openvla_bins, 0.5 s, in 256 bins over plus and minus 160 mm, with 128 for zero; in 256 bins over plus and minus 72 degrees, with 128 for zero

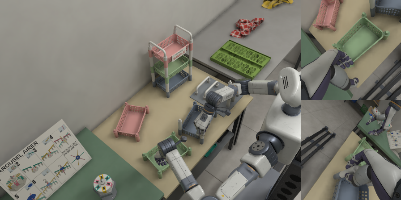R 305 189 1627, 7 64 77, -64 61 -45, 12, tips 16 32 124, 24 56 125, 5 61 124, -10 43 56, -22 42 51. L 100 341 1480, 29 84 46, 44 31 -84, 42, tips 15 -19 124, 21 -75 125, 4 -75 125, -12 -76 122, -27 -78 109. Base. Camera 1508, -9 -64 -77

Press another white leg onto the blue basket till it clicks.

126 118 116 128 128 128 45 125 100 139 131 143 134 128 142 133 128 128 128 128 128 128 128 128 128 128 128 128 111 128 128 128 128 128 128 128 128 128 128 128 128 128 128 128 128 128 128
